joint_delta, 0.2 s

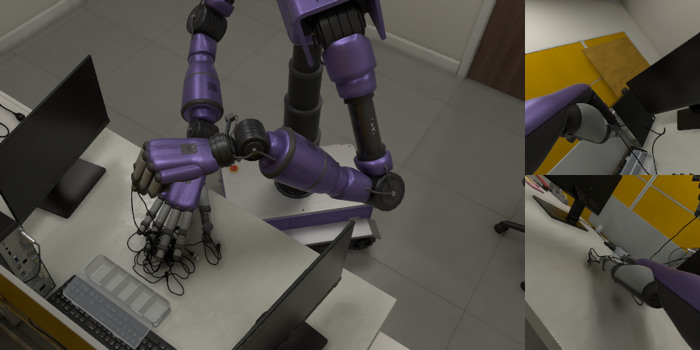R joints 43 -16 -92 63 7 -33 44, 511 480 705, 15 27 -95, 44 84 30, 86, tips 120 154 151, 60 256 162, 10 275 170, -40 257 166, -85 214 148. L joints -18 28 29 141 32 -55 9, 612 572 1088, 59 3 -81, -81 -4 -59, 0, tips 29 -75 218, 32 -95 221, 11 -79 109, -18 -75 98, -39 -74 89. Torso joints 565. Camera 471 1529 2286, -12 -62 -78, -98 17 2

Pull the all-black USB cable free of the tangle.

R506497495495520498494499t500500500i500500500m499499502r501500500l499504494 L500499500501498498501500t501470488i501528488m500500501r500500500l501501500
